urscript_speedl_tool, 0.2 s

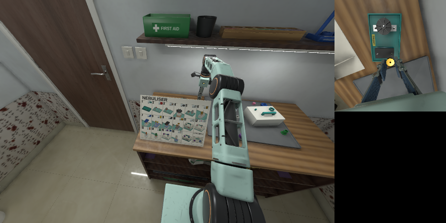R 253 552 692, 0 100 0, 26 0 97, 25. Base. Camera 682, 0 72 69, 100 0 0

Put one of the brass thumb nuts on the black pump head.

speedl(in_tool([0.056, 0.031, 0.029, -0.04, 0.01, -0.32]), a=5)
rq_move(254)
set_base([0.000, 0.000, 0.00])
